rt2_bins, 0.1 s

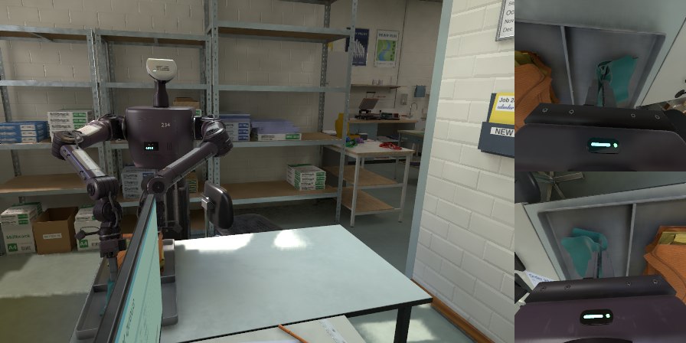R 634 -48 84, 28 12 -95, -94 -18 -29, 5. L 617 50 83, 31 -5 -95, 94 18 29, 8. Base. Camera 1583 332 662, -97 7 -24, 7 100 2

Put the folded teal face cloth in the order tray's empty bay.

0 126 128 122 127 138 128 243 126 128 122 127 136 128 239 128 128 128
